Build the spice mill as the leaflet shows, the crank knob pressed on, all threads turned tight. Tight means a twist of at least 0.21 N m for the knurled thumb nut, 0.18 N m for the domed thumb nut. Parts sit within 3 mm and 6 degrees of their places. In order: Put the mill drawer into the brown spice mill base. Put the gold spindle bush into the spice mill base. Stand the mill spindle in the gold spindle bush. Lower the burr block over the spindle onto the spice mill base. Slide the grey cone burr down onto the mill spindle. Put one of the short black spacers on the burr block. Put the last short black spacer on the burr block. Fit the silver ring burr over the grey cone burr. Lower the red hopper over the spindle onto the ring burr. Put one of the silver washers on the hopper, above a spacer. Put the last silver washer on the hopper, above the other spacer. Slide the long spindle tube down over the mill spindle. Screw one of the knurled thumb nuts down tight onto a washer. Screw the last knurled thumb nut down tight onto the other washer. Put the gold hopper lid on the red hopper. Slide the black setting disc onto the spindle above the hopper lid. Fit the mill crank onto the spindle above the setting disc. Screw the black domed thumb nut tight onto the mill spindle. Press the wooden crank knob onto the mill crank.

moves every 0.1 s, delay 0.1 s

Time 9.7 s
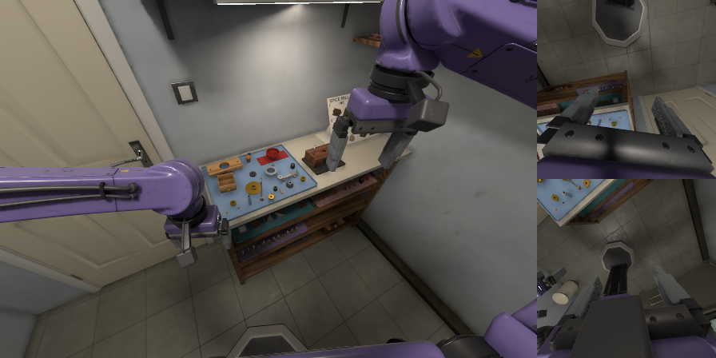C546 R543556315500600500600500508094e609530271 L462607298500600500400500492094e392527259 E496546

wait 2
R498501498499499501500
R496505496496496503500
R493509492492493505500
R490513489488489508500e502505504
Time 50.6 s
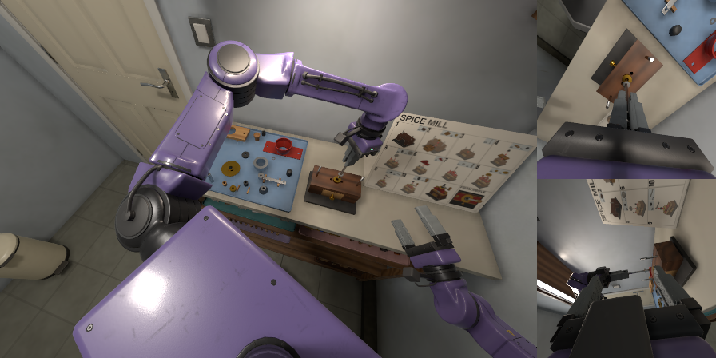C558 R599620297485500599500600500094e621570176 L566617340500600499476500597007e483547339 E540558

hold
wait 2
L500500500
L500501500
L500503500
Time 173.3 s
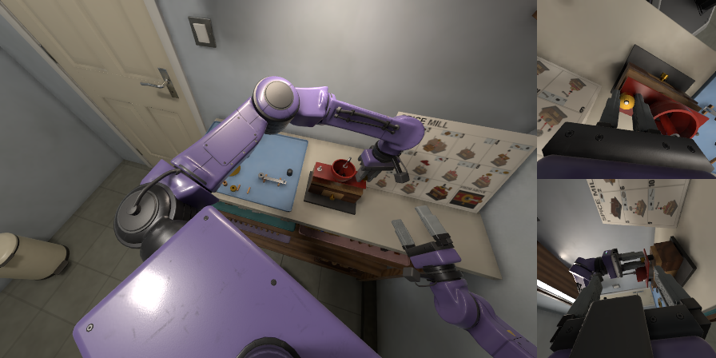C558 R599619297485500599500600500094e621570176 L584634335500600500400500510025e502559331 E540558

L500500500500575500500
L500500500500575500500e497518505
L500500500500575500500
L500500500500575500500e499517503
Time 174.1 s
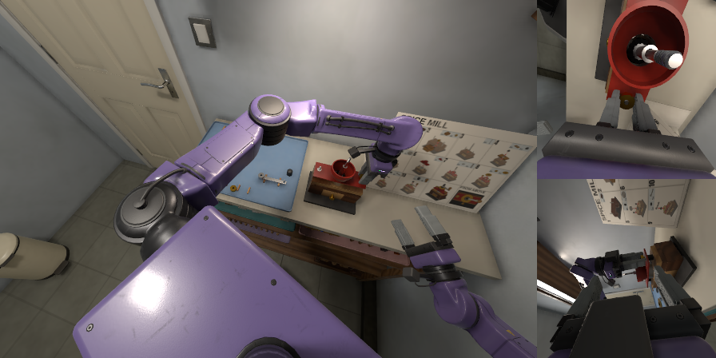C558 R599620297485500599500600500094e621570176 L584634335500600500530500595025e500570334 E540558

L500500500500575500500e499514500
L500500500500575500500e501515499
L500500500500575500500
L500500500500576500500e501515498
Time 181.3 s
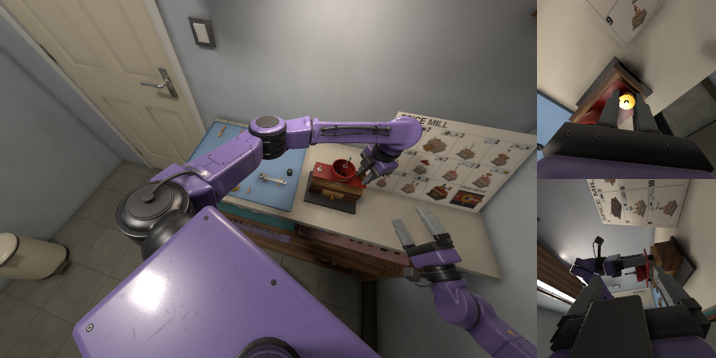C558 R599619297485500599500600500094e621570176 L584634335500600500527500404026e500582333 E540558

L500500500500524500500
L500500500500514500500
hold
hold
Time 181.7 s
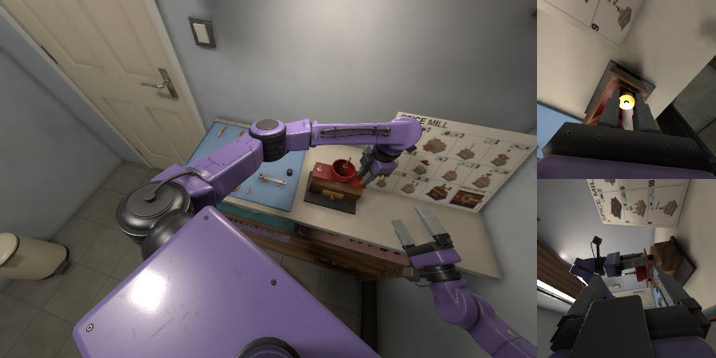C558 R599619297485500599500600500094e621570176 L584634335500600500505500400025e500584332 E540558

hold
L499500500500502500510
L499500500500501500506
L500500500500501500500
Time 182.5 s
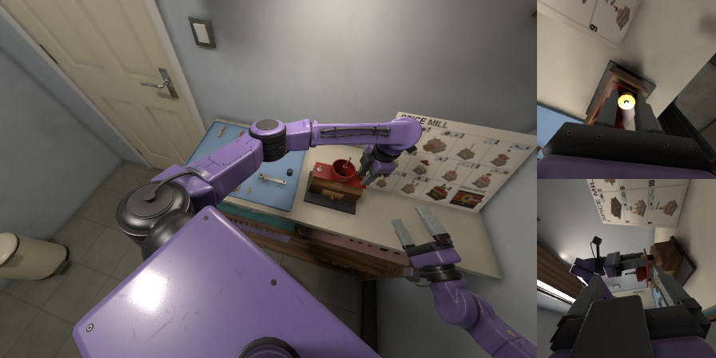C558 R599619297485500599500600500094e621570176 L584634335500600500504500400031e500584332 E540558

L500471500500469500500e501480503
L500459500500455500500e501473503
Re501501499 L500449500500444500500e501465502
L499445500500439500500e501459501
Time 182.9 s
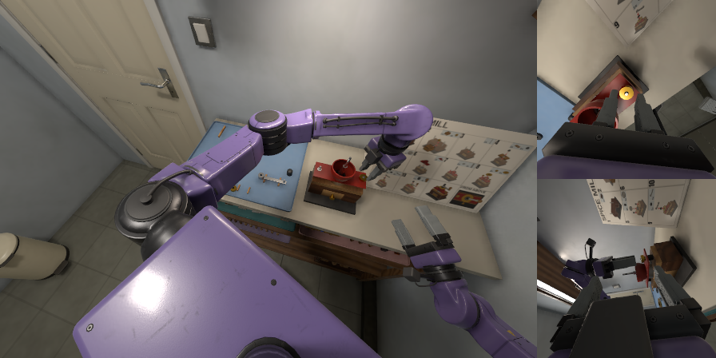C558 R599619297485500599500600500094e621570176 L584624335500600500541500409031e500578333 E540558

L497445500500438500500e500456500
L493449500500439500500e495458501
L481464501500446500500e482467509
L466479502500453500500e467475518
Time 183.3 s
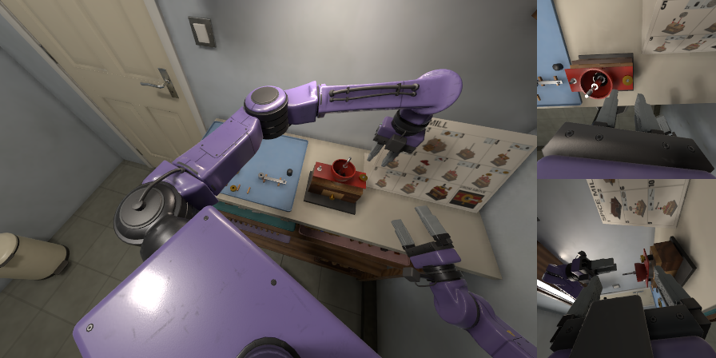C558 R599619297485500599500600500094e621571176 L582606335500600500591500459031e500564334 E540558

L448500503499462501500e449488527
L435514504499468501500e436497530
L428523504499472501500e429503528
L426525503500474500500e427504522
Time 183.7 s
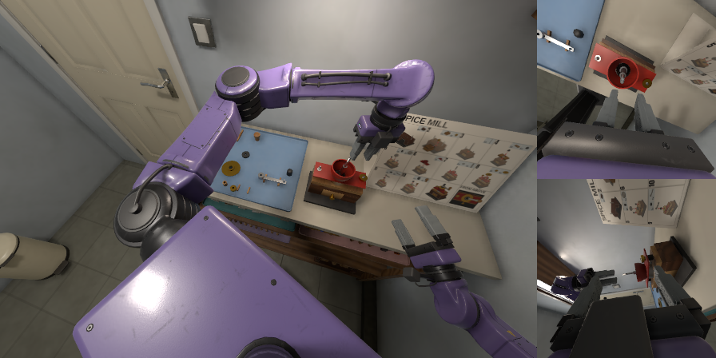C558 R599619297485500599500600500094e621571175 L565605336500600500600500503031e485558341 E540558

L425526502499474501500e427505515
L425526502499474501500e427506508
L425526503499474501500e426509502
L425526503500474501503e426512496
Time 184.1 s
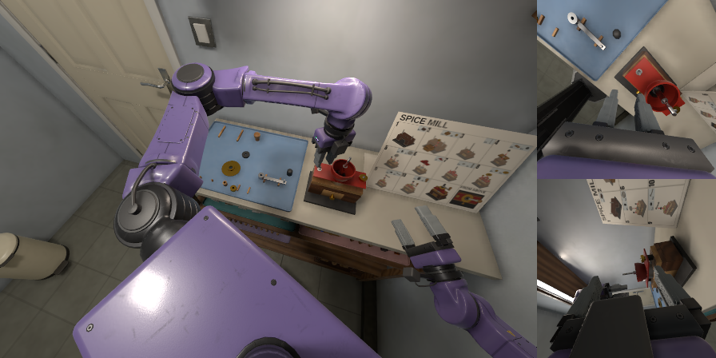C558 R599619297485500599500600500094e621571176 L540614337500600500594500534031e460559347 E540558

L425525503500474501500e425513489
Re501498502 L425526503500474501500e424515482
L425525503499474501500e424517474
L426525503499474501500
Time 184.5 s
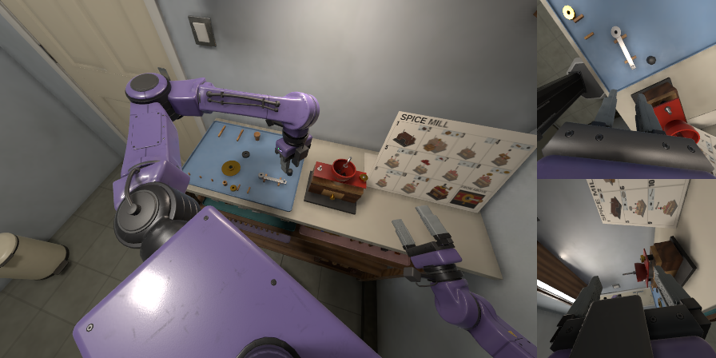C558 R599619297485500599500600500094e621571175 L515622338501600500579500561034e434563344 E540558

L425526503500474501500
L425526503500475501500
L425526503500475501500
L426526503500475501500
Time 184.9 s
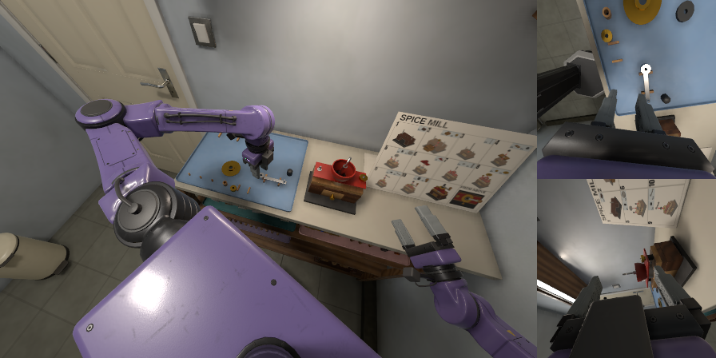C558 R599619297485500599500600500094e621570176 L490631339501600499557500582034e409570331 E540558

L432528503500476501500
L442530502500480501500
L459534502500486501500e480503462
L475535501501492501500e491498481
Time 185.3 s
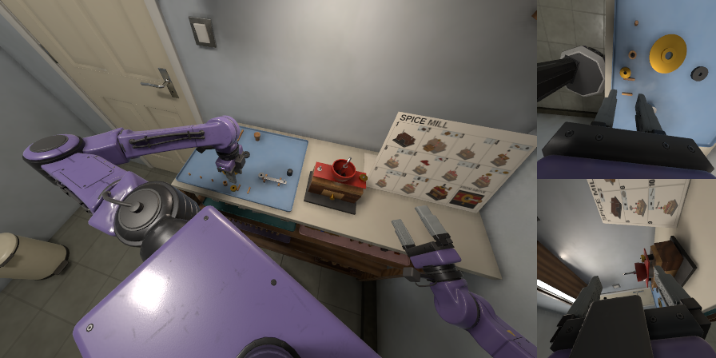C558 R599619297485500599500600500094e621570176 L468640340501600499533500594034e392575309 E540558

L488531501e499498496
L495523501
L499513501
hold
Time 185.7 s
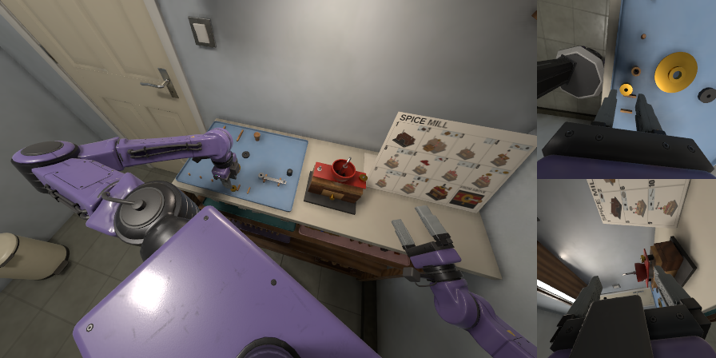C558 R599619297485500599500600500094e621570176 L463650340500600500528500596034e390575304 E540558

hold
hold
L500506500
L499514500
L499524500
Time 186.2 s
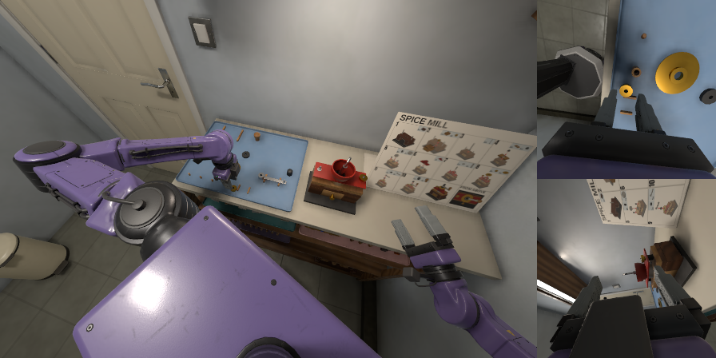C558 R599620297485500599500600500094e621570176 L463652340500600500529500596034e390575305 E540558

L498529500500499500500
L499525500
L499517500
L500508500
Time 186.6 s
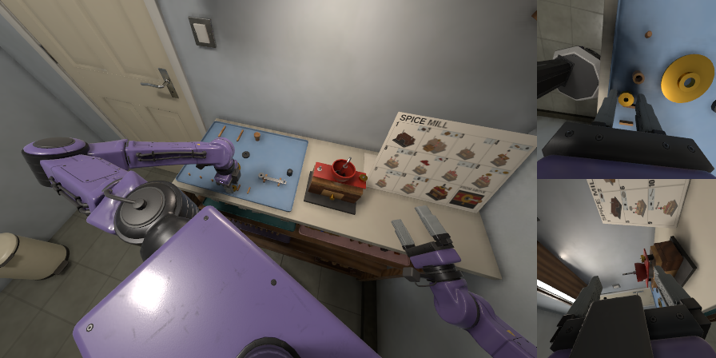C558 R599620297485500599500600500094e621570176 L463661340500600500528500596034e392575308 E540558

L500504499500500500466
L500501500
hold
hold
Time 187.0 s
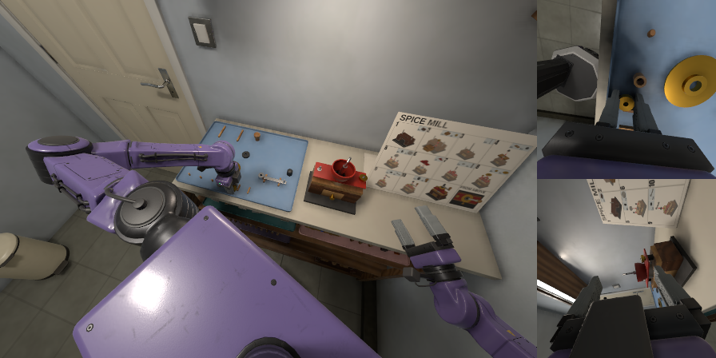C558 R599619297485500599500600500094e621570176 L463662340500600500528500596026e392575309 E540558

L500499500
L500493500
L501485500500499500500
L507473500500494500500
L517465500500486500500
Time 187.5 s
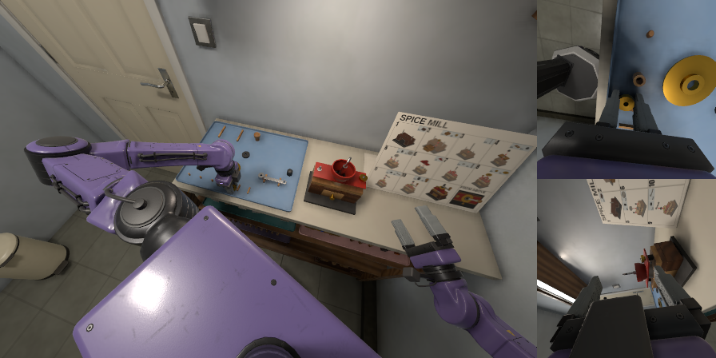C558 R599620297485500599500600500094e621570176 L463661340500600500528500596026e391575308 E540558

L534463502500471500500
L550467503500457500500
L564471504500445500500
L571474505500438500500
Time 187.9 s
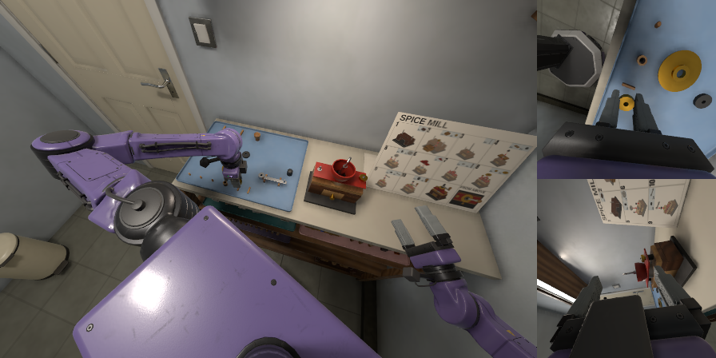C558 R599619297485500599500600500094e621570176 L472649341500600500499500600026e395574314 E540558

L574475504499435500500
L575475504500433499500
L575475503500433499500
L575475504501433499500e571480535
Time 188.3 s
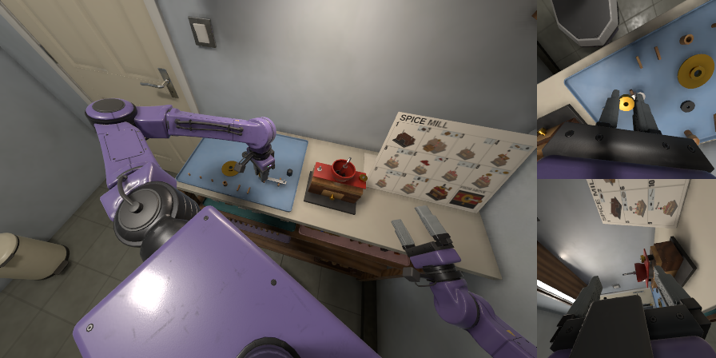C558 R599620297485500599500600500094e621570176 L497640342499600500432500573026e415570335 E540558

L575475504500433499500e573477526
L575476504500433499500e574476518
L574476504500434499500e574473510
L572477504501436499500e570474503
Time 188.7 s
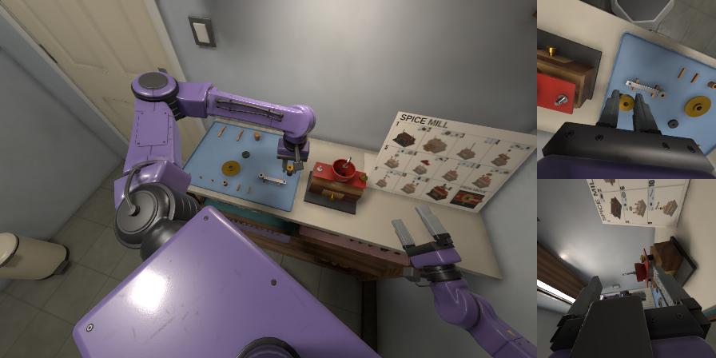C558 R599619297486500599500600500094e621570175 L522631343499600500400499504026e440561346 E540558

L562482504501445499500e560479498
L549489504501456499500e548485495
L530498503501472499500e529493496
L515504503
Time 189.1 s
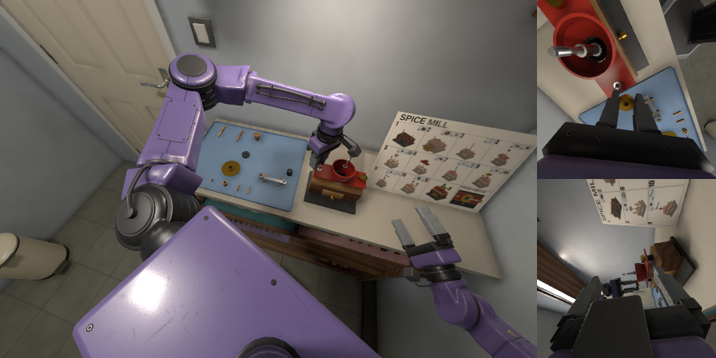C558 R599619297485500599500600500094e621570176 L544625345499600500419499441026e462554346 E540558

L504506502500495499500
L500505502
hold
hold
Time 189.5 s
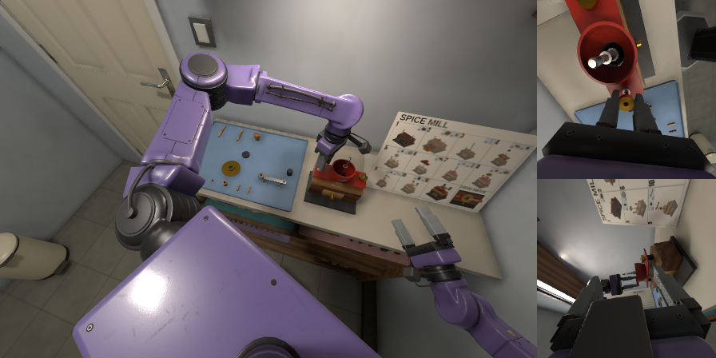C558 R599619297485500599500600500094e621570176 L548626345500600500427500431026e466554346 E540558

L500501500
hold
hold
L499501500
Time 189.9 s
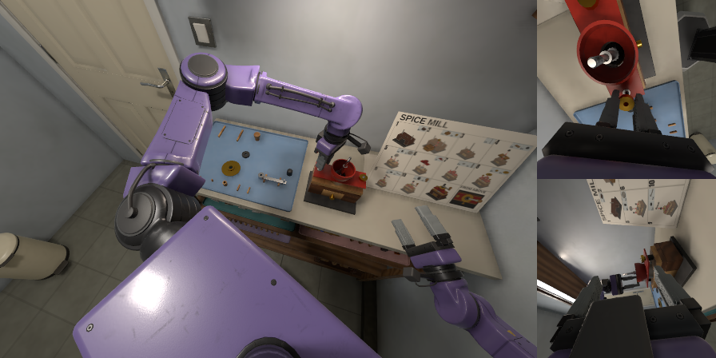C558 R599619297485500599500600500094e621570176 L548627345500600500427500431026e466554346 E540558

L499502499
L500506499
L500508499
L500511499
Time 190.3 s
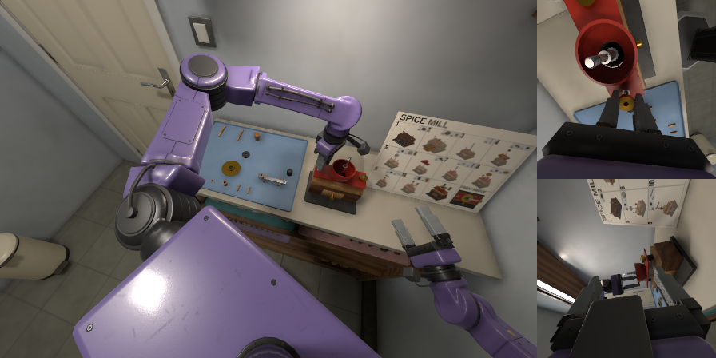C558 R599619297485500599500600500094e621570176 L548628345500600500427500431026e466554346 E540558

L500512499
L499511499
L499507500500504500500
L499504500500524500500e498509502
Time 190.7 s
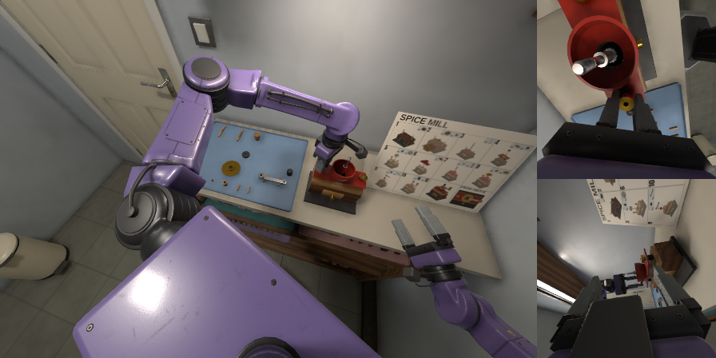C558 R599619297485500599500600500094e621570176 L548632345500600500427500431026e467556346 E540558

L499501499500548500500e496514503
L498501499500566500500
L498501499500573500500e492520504
L498501500500575500500
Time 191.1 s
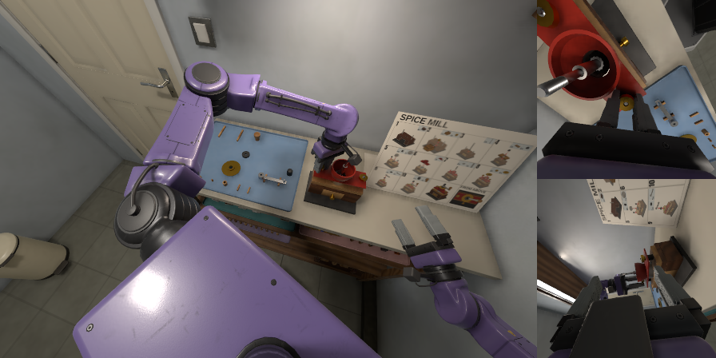C558 R599619297485500599500600500094e621570176 L548632345500600500405500469025e466559347 E540558

L498501500500575500500e493521503
L498501501500575500500
L499501501500575500500e497517501
Re501502500 L499501501500575500500
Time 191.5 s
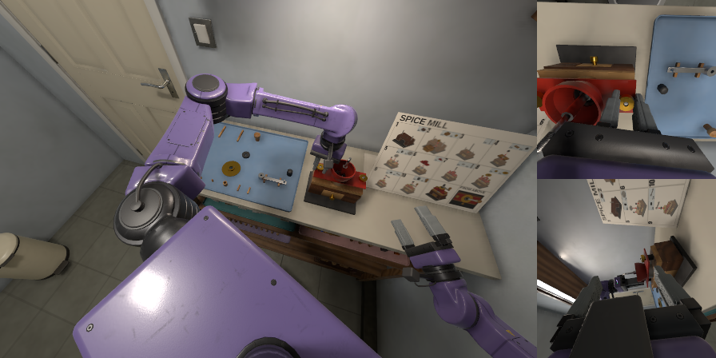C558 R599620297485500599500600500094e621570176 L547633345500600500415500553025e464566348 E540558

L500501501500575500500e497518501
L500501501500575500500
L501501501499575500500e498517500
Re499497501 L501501501500576500500e501518499
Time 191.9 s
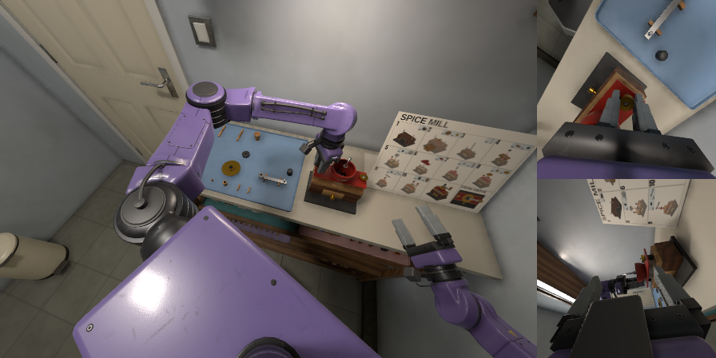C558 R599619297485500599500600500094e621570175 L546632345500600500487500599025e463570348 E540558

L501501501500576500500
L502501501500576500500e502518498
L502501500500575500500
L502501500500575500500e503517498
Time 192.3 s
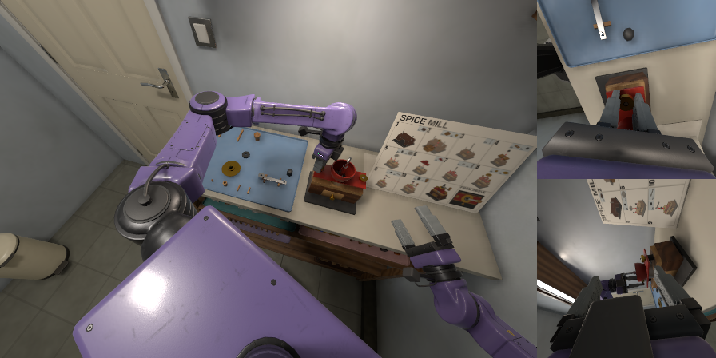C558 R599620297485500599500600500094e621571176 L547633346500600500569500572025e463576347 E540558

L502501499500575500500
L502501498500575500500e502516498
L502501498500575500500e504517497
L502501498500575500500
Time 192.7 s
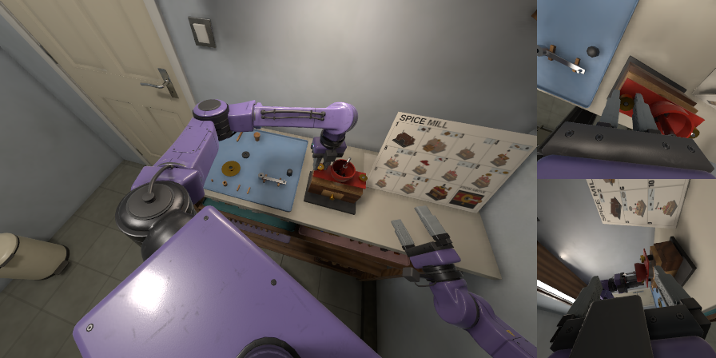C558 R599620297485500599500600500094e621570176 L547633346500600500600500493025e463581347 E540558

L502501497500576500500e504517496
L501501497500576500500
L501501497500576500500e503519495
L500501497500575500500
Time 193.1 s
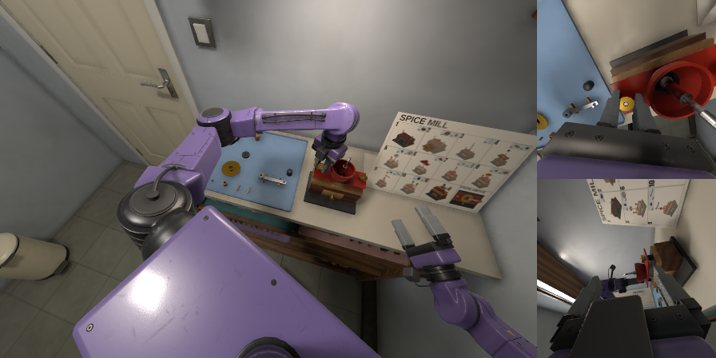C558 R599620297485500599500600500094e621570176 L548633346500600500557500418025e464586346 E540558

L500501497500571500500e502518495
L499501498500551500500
hold
hold
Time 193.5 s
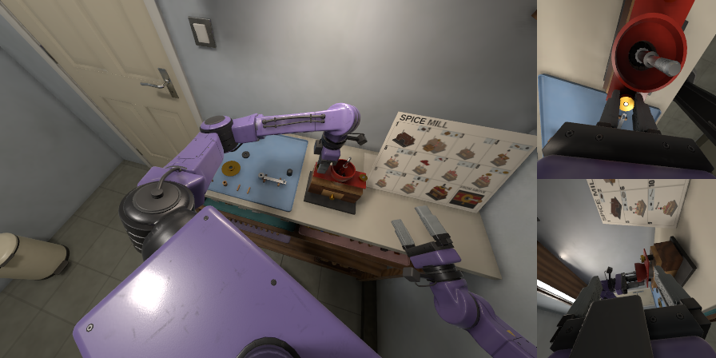C558 R599619297485500599500600500094e621570176 L548633345500600500480500402025e465591345 E540558

hold
hold
L498501500500477500510
L496500500500454500508e497491503
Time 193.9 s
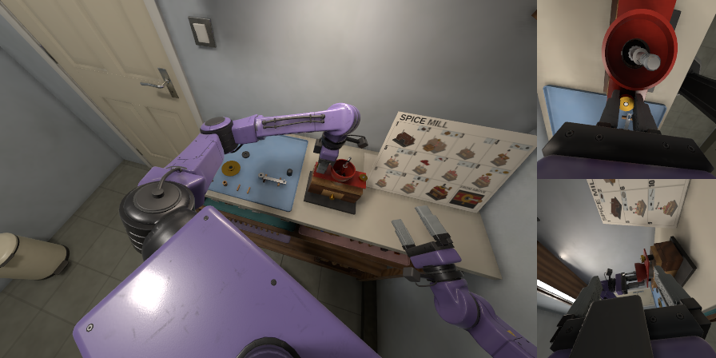C558 R599619297485500599500600500094e621570176 L548633345500600500472500404025e465592344 E540558

L496499501500435500500e497487504
L498498500500430500500e498485504
L499499500500429500500
L500500500500429500500e498483504
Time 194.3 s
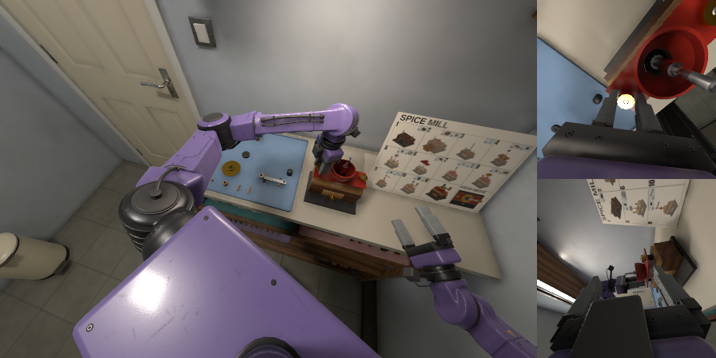C558 R599619297485500599500600500094e621570176 L547633345500600501534501406033e464588346 E540558

L500500500500429500500e499486503
L500500500500429500500
L500499500500429500500e501487502
L500500500500429500500
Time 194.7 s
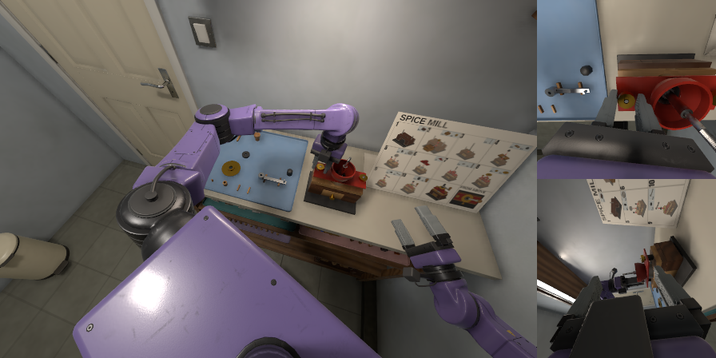C558 R599619297485500599500600500094e621570176 L547633345500600500593500462033e464583347 E540558

L500500500500429500500e498486502
L500500500500429500500
L500499500500429500500e500488501
L500499500500429500500
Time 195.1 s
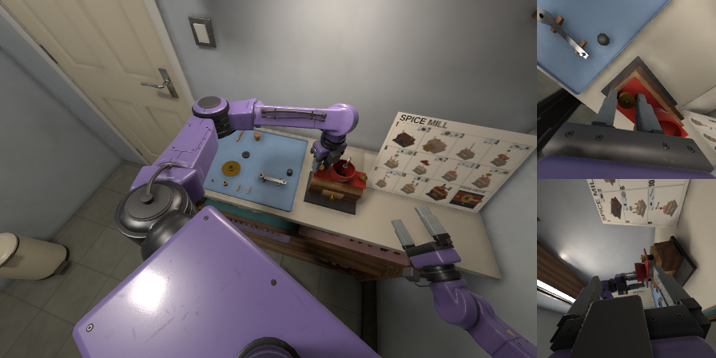C558 R599619297485500599500600500094e621570176 L547633345500600500590500544033e463578348 E540558

L500500500500429500500e499487501
L500500500500429500500
L500500500500429500500e500486501
L500499500500429500500
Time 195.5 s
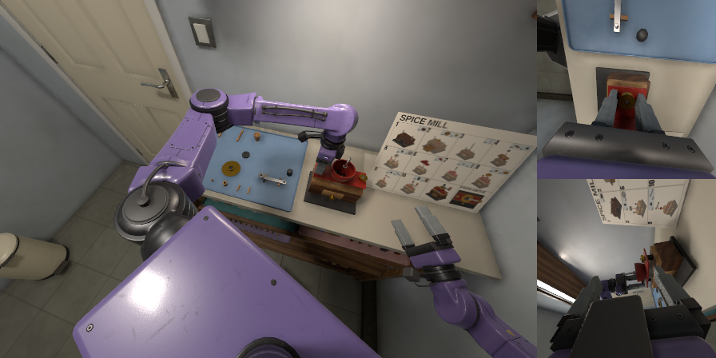C558 R599619297485500599500600500094e621570176 L547633345500600500527500596033e464573348 E540558

L500500500500429500500e499489500
L500500500500429500500
L500500500500429500500e502486499
L500499500500429500500e501485499
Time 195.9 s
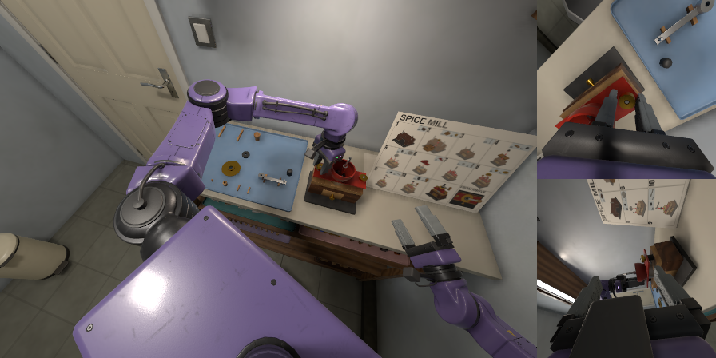C558 R599619297485500599500600500094e621570176 L547633345500600500446500584033e464568348 E540558

L500500500500429499500
L500500500500429500500e502484498
L500500500500429500500e502485498
L500500500500437500467
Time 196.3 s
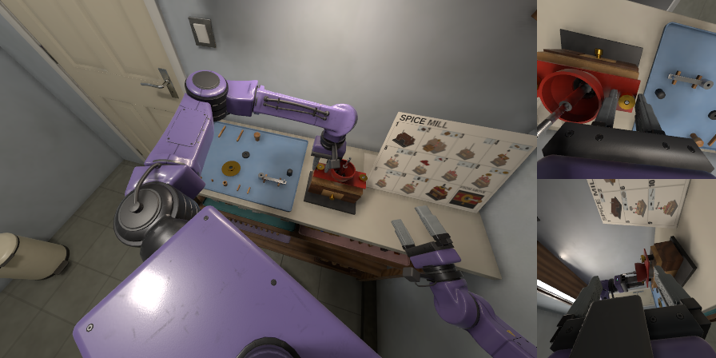C558 R599620297485500599500600500094e621570176 L547633345500600500401500516033e465562347 E540558

L500499500500477500500
L500500500500523500500e498506501
L500500500500558500500
L500500500500572500500e494520503
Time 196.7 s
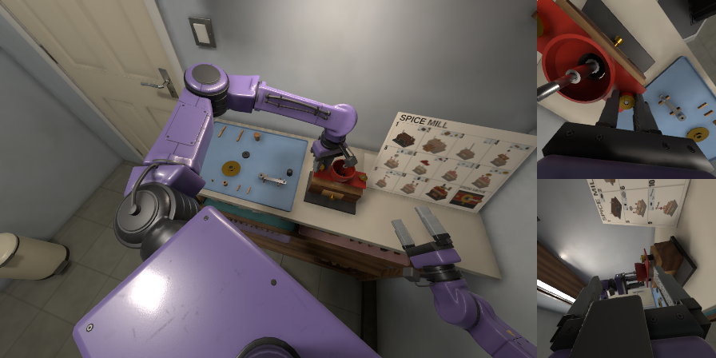C558 R599620297485500599500600500094e621570176 L547633345500600500402500478026e465560347 E540558

L500500500500575500500
L500500500500575500500e496520502
L500500500500575500500
L500500500500575500500e498517501
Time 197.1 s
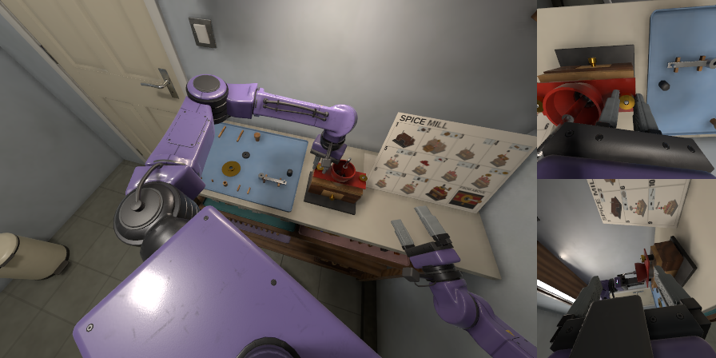C558 R599620297485500599500600500094e621571176 L547633345500600500420500560026e464566348 E540558

L501500500500575500500
L501500499500576500500e498516500
L501500499500576500500
L501500499500576500500e501519499
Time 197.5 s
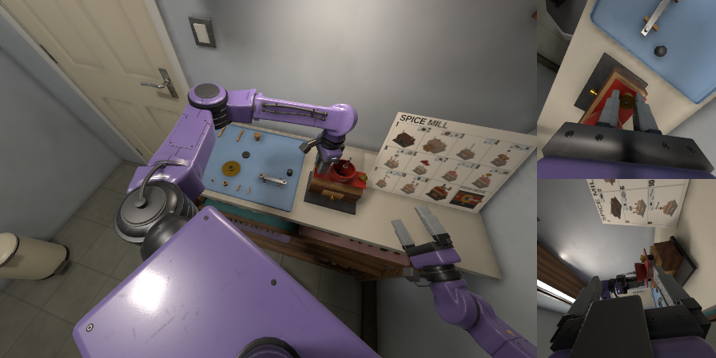C558 R599619297485500599500600500094e621570176 L547633345500600500496500600026e464571348 E540558

L501500499500575500500
L501500499500575500500e499516499
L500500499500576500500e500515499
L500500498500576500500
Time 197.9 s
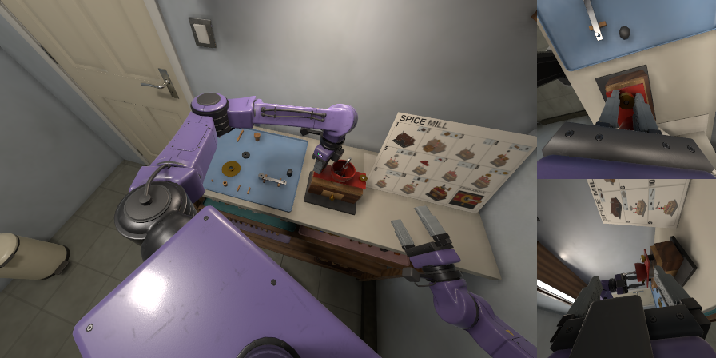C558 R599620297485500599500600500094e621570176 L547633345500600500575500566026e463577347 E540558

L500500498500576500500e501516498
L500500498500575500500
L500500498500575500500e501517497
L500500498500576501500e503518496
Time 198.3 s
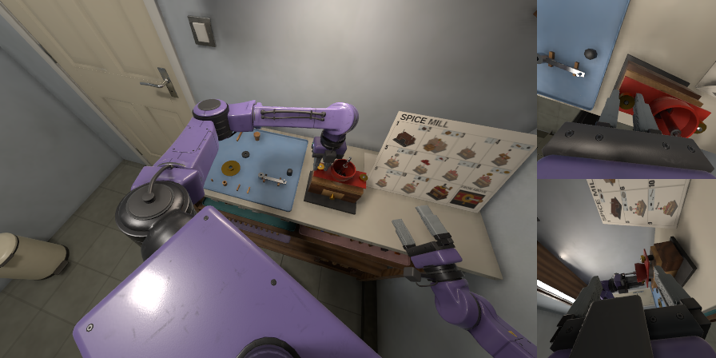C558 R599619297485500599500600500094e621570175 L547633345500600500599500483026e463581347 E540558

L500500498500576501500
L499500498500576500500e502517496
L499500499500575500500
L499500499500575500500e502517495
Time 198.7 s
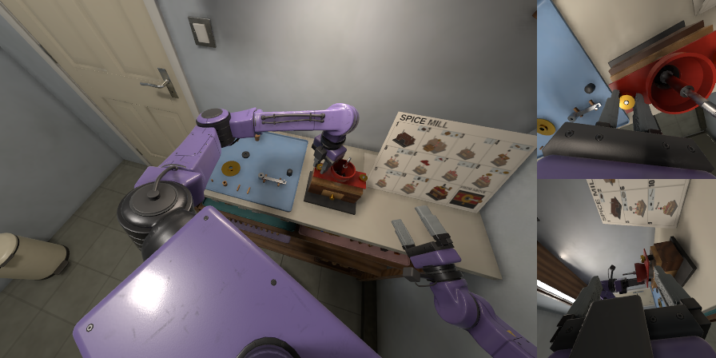C558 R599619297485500599500600500094e621570175 L547633345500600500549500413026e464587346 E540558

L499500499500576500500
L499500499500572500500e503517494
L499500499500551500500
L499500500500527500500
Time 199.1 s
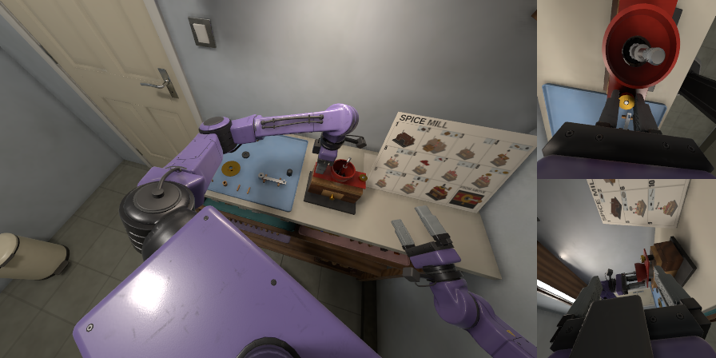C558 R599620297485500599500600500094e621570176 L547633345500600500463500407026e464592344 E540558

hold
hold
hold
L499500500500475500510
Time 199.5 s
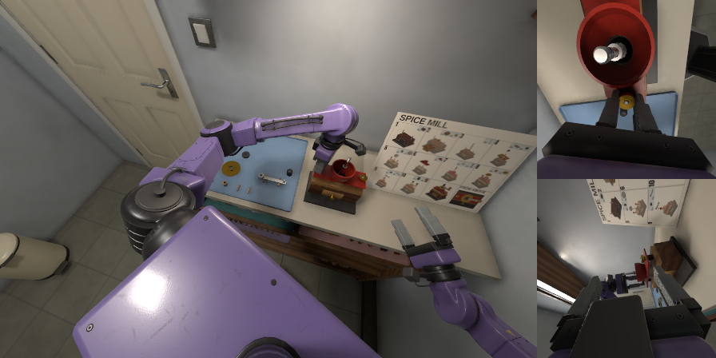C558 R599620297485500599500600500094e621570176 L547633345500600500442500418026e465594344 E540558

L499500500500450500506e499489504
L499500500500431500500
L500499500500426500500e500487504
L500500500500425500500
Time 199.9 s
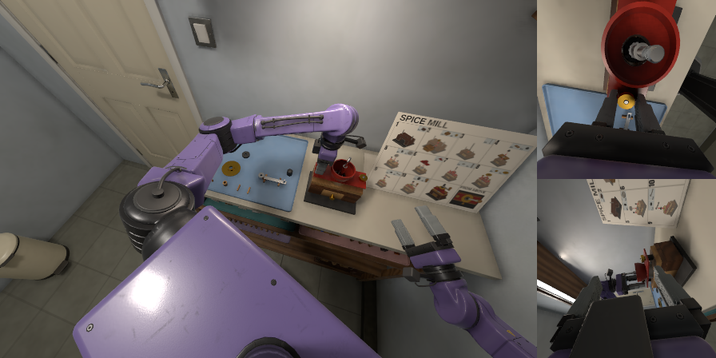C558 R599620297485500599500600500094e621570176 L547633345500600500483500401032e464591345 E540558

L500500499500425500500e499485504
L500500500500425500500
L500499500500425500500e500486503
L500499500500425500500
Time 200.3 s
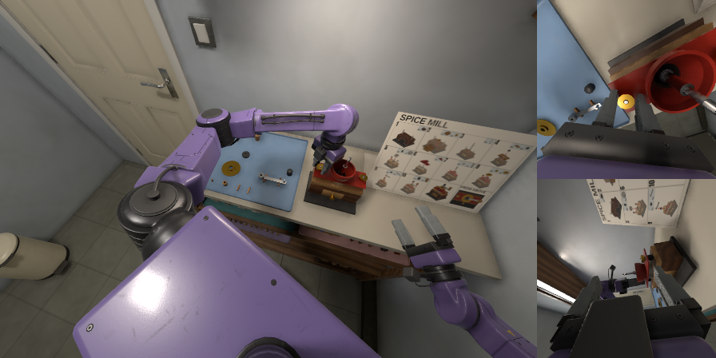C558 R599619297485500599500600500094e621570176 L547633345500600500566500424032e464586346 E540558

L500500500500425500500e499488502
L500500500500425500500
L500500500500425500500e499486502
L500499500500425500500
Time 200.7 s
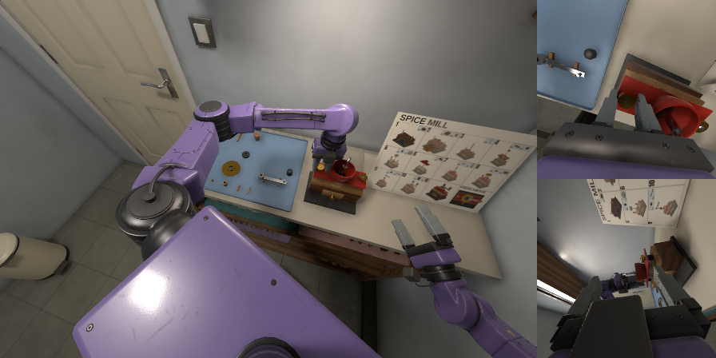C558 R599619297485500599500600500094e621570176 L547633345500600500600500503032e464581347 E540558

L500500500500425500500e500487501
L500500500500425500500
L500500500500425500500e499485501
L500500500500425500500e499484501
